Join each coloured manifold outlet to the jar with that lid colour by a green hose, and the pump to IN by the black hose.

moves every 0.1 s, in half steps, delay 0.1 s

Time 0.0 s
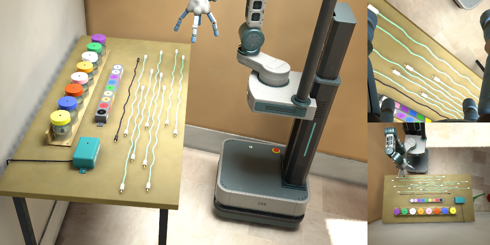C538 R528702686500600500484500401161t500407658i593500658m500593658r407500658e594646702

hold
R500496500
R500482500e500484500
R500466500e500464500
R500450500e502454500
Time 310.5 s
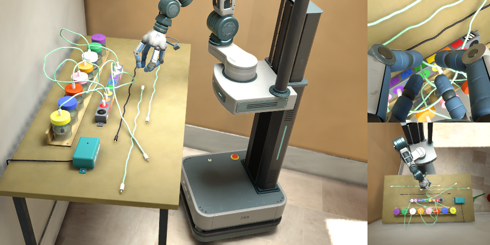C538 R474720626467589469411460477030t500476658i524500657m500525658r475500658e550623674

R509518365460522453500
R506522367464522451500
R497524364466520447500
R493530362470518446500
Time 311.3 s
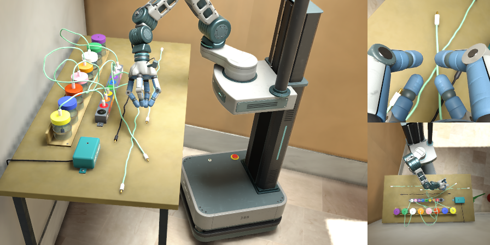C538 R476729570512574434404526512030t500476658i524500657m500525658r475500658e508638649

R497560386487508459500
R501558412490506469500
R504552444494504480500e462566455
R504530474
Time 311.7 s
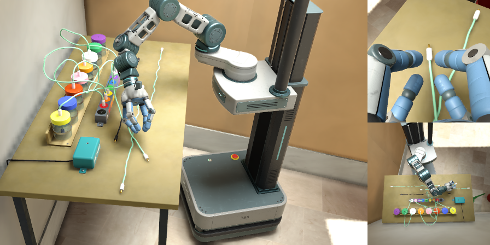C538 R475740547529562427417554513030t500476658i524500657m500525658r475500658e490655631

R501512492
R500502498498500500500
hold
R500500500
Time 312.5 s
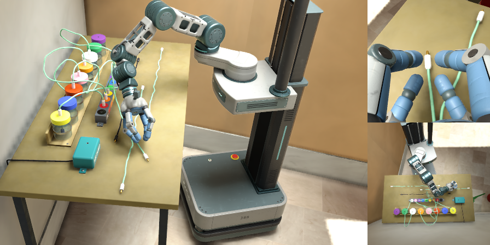C538 R476745542531560426419557512030t500476658i524500657m500525658r475500658e488662627

R519542460500494502500
R512538475
R505528490
R500518498
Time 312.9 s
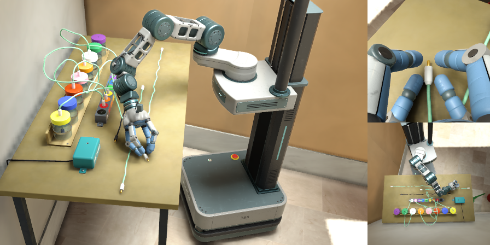C538 R480753534534560428418556508030t500476658i524500657m500525658r475500658e486668619

R500510500
hold
hold
R500506500500500498500r497500501
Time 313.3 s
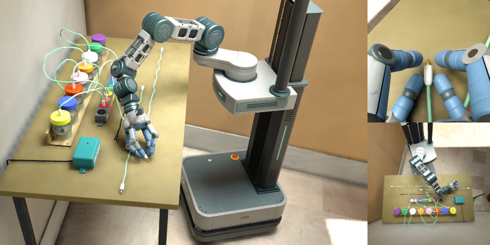C538 R480755534534560428418556508028t500476658i524500657m500523657r478500657e486669618

Rm500503501r496500501
hold
Rt500506500i494500500m500497501r503500501
R500508500502498500500t500503499i498500499m500501500r499500500
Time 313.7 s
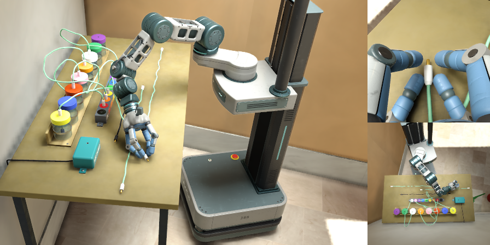C538 R480755534534560428418557508028t500476658i524500657m500522656r478500657e485670618

R500510500500496500500t500504498i494500497m500495498r505500498
Rt500504497i492500496m500493497r507500497
Rt500504498
R500500500
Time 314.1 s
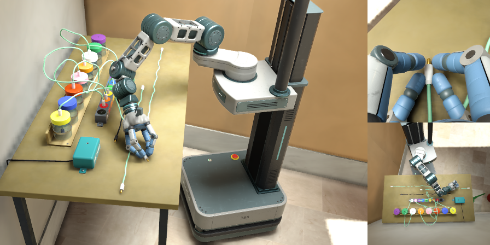C538 R480756534536560428418556506019t500481656i518500655m500519655r481500655e485671618

R500494500
R500482500r506500498
R500466502t500501500
R497446508
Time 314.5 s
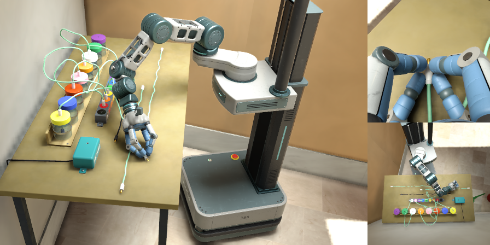C538 R480755533536560428418557506016t500484655i514500653m500519656r481500656e485670618

R495436512m500494497
R497454510r506500497
R500480506
R500498500m500494498
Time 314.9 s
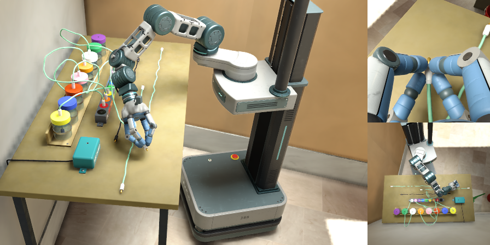C538 R479744535535560428418556507015t500485655i514500653m500519656r482500656e487662621

hold
R500500500
hold
Rm500494497
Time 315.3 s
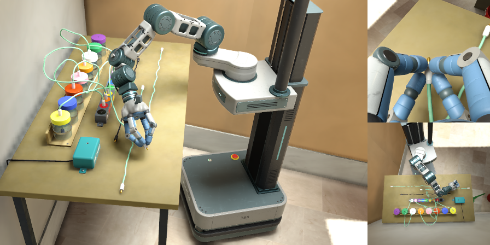C538 R479744535536560428418557506015t500485655i514500653m500519656r482500656e487662621

hold
hold
hold
hold
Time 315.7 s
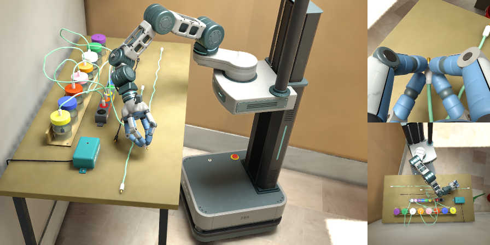C538 R479744536536560428418557506015t500485655i514500653m500519656r482500656e487662621

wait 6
R499496514505500510500
R500492526508498521500e532464524
R501486536510496529500
R499486540511496533500
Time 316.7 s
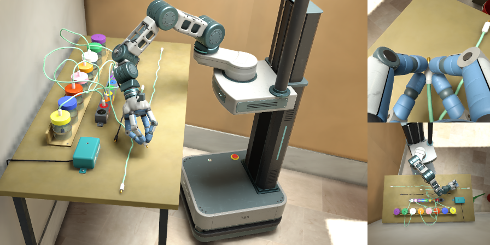C538 R479743539530565431413548507015t500485655i514500653m500519656r482500656e490659624

R497488542513496533500
R500486546513496533500
R500484548515496533500
R498484548514494531500
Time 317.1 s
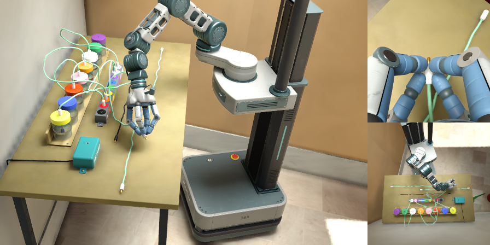C538 R478740548515576437404526508015t500485655i514500653m500519656r482500656e500648630

R498484550516494531500
R496484550516494531500
R498482552518492531500
R498482554518492529500
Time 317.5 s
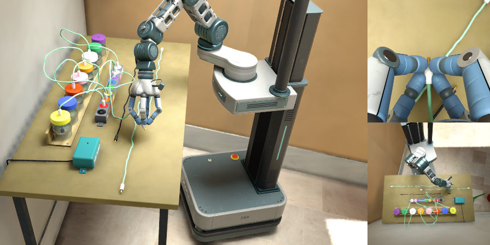C538 R477737559500584446400503505015t500485655i514500653m500518656r482500656e511639636

R496482556518492529500
R497480558520492528500
R495478561522492528500
R495478565522492528500
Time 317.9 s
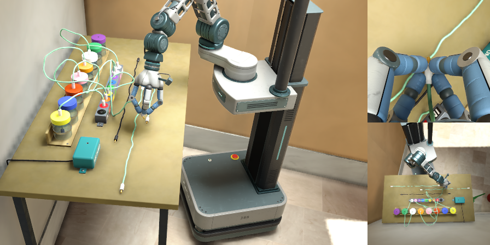C538 R477733571485589458402482498015t500485655i514500653m500518656r482500656e521632642

R493476569522492526500
R494476573522492524500
R492474577524492524500
R492474579526490524500
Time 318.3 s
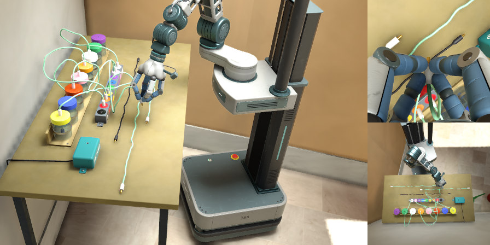C538 R475728587470591470407465488015t500485655i514500653m500518656r482500656e530627650

R489470585526490524500
R487470591526492522500
R488468599526492520500
R486468601526492520500
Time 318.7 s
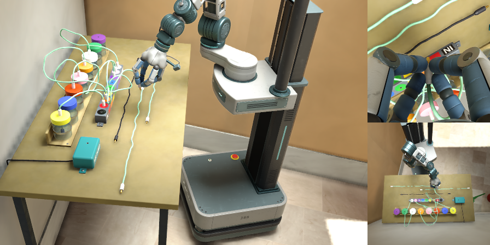C538 R473722605457589484415454474015t500485655i514500653m500518656r481500656e539624659

R484470606525492518500
R484472606523494514500
R484472606521494512500
R482474606521496510500
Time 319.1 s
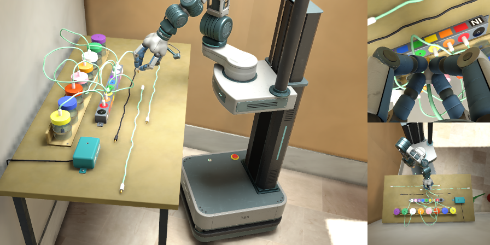C538 R469716628447585496423450461015t500485655i514500653m500518656r481500656e547623669

R480476606519496511500
R478478606517496509500
R476478606515496507500
R476480606513498507500
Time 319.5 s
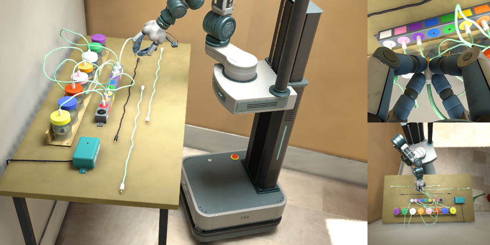C538 R465711650441581505428450452015t500485655i514500653m500518656r481500656e555623678

R472482607510498505500
R468484607510498505500
R462486605508498505500
R458488602508498503500
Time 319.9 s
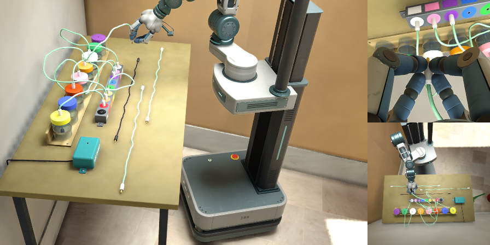C538 R459707672438578510430452447015t500485655i514500653m500518656r481500656e561623680

R452492600506500504500e473504510
R445494597506500504500
R439498593
R429500586504500502500
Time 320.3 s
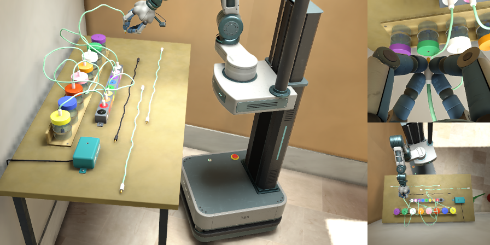C538 R449705693437577513432453444015t500485655i514500653m500518656r481500656e556623681

R422506580
R420510577502500502500
R415516569
R411520561
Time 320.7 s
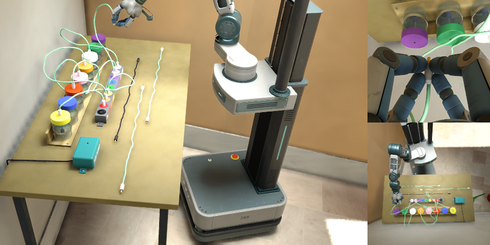C538 R433707711437576514432454443015t500485655i514500653m500518656r481500656e541627686

R412530553
R419542546
R440554531
R463558517
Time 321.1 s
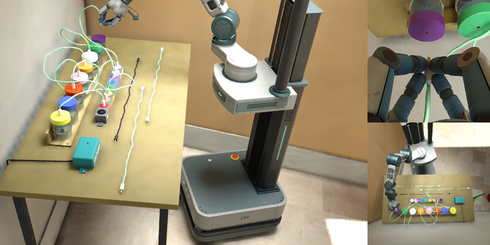C538 R416714722437576514432454443015t500485655i514500653m500518656r481500656e523636692

R484552503
R494540498
R500524496
hold
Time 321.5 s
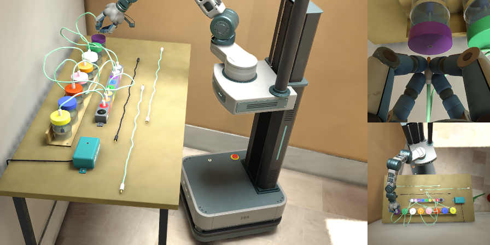C538 R413724724436576514432454443015t500485655i514500653m500518656r481500656e516641695

hold
hold
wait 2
R498506498502498504500
R498512498503498508500
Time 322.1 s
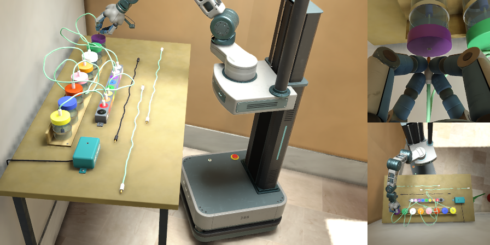C538 R413724723436576514432454443015t500485655i514500653m500518656r481500656e516642695

R498516498
R498514498
R498512498
R500510500
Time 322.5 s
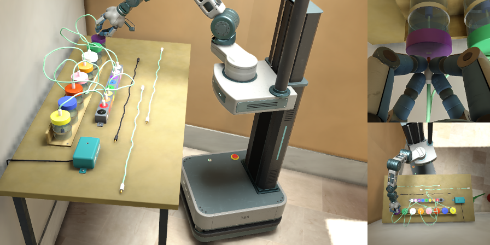C538 R413727723434574514434452442015t500485655i514500653m500518656r481500656e515643695

R502510500
R500510500
R500508500
hold
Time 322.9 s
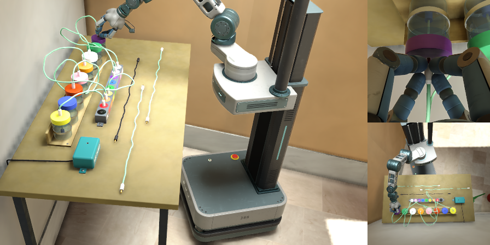C538 R413729723434573514434452442015t500485655i514500653m500518656r481500656e514643695

hold
hold
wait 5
R500508500
R500512500t500503498i494500497m500489495r512500494
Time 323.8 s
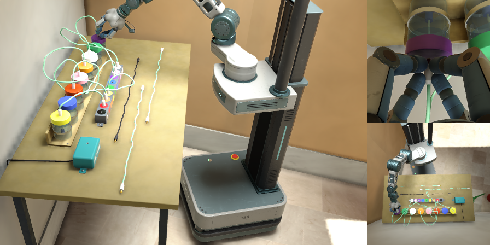C538 R413729723433573514434452442015t500485655i514500653m500518655r481500656e514644695

R500516500t500506497i490500495m500485493r516500492e498512504
R500518498m500485492
R502516500
Rt500498502i503500502m500494498r507500497
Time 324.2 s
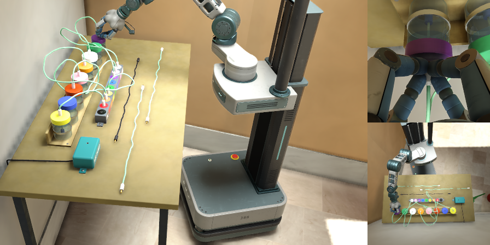C538 R412730723433573515435452442010t500488653i509500651m500517655r483500655e514645696

R502512500500500498500t500493503i510500505m500501501r501500500
Rt500494503i509500504r501500500
Rt500498502i502500502m500496499r505500499
Rt500503499i493500497m500488494r512500494
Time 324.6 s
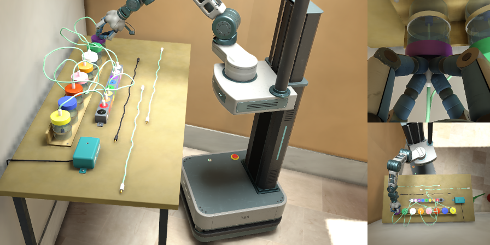C538 R413731723433573515435451442013t500486654i514500654m500518656r482500656e514645696

Rt500506497i488500494m500483491r517500491
R498506498t500504498i491500495m500487493r513500493
R498500498t500497501i501500499m500495497r504500497
R494494500497500492500t500490503i511500503m500505501r494500501
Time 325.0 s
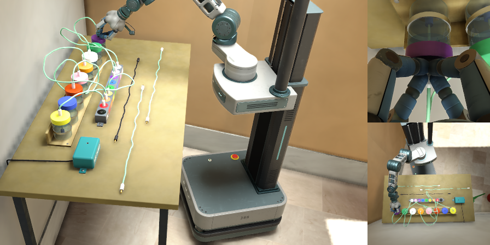C538 R413731723433573515435452442007t500489653i510500653m500515655r485500655e514645696

R490486501497500482500t500487504i514500505m500509503r490500503
R488482501496500474500t500487504m500511503r489500503
R488482503494500470500t500490503m500510503r490500503
R490486503494500474500t500497501i503500501m500504501
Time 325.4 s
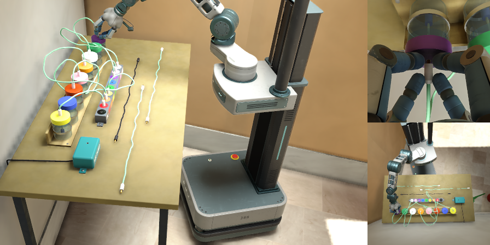C538 R411729723441580513430458443026t500477657i522500657m500522657r478500657e511646695

R496490502t500501500m500501500r499500500
Rm500498500r502500500
hold
R500500500m500499500
